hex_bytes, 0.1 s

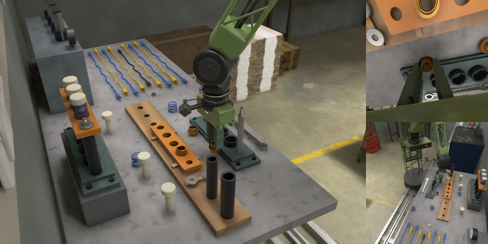R 64 555 758, 0 100 1, -46 0 89, 23. Base. Camera 600, -2 53 85, 100 4 0

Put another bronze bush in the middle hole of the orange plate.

82F8257557FD801727DBD800800800
